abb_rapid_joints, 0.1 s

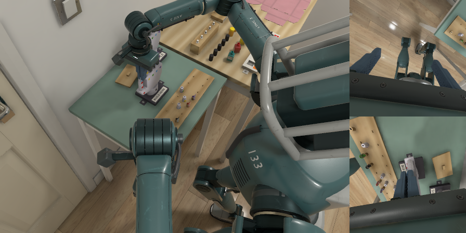R joints 111 48 -106 96 -76 88 -26, 482 -243 171, 0 0 -100, 95 -31 0, 3. L joints 135 45 -98 118 -51 97 -107, 317 155 311, 0 0 -100, 0 -100 0, 110. Torso joints 313. Base. Camera 259 336 877, 9 -53 -84, -97 -25 5
T_ROB_R: MoveAbsJ [111.1,47.6,-106.1,96.1,-76.3,88.4,-25.6], vmax, fine, tool0;
T_ROB_R: g_MoveTo 3.0;
T_ROB_L: MoveAbsJ [135.0,45.3,-97.7,118.3,-50.7,96.8,-106.7], vmax, fine, tool0;
T_ROB_L: g_MoveTo 110.0;
Set_torso [313.2];
Set_base [0.0,0.0,0.0];

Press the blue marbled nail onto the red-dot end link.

T_ROB_R: MoveAbsJ [111.3,47.6,-106.0,95.9,-76.2,88.7,-25.5], vmax, fine, tool0;
T_ROB_R: g_MoveTo 14.5;
T_ROB_L: MoveAbsJ [134.9,45.3,-97.7,118.3,-50.8,96.7,-106.7], vmax, fine, tool0;
Set_base [-0.1,0.0,0.0];
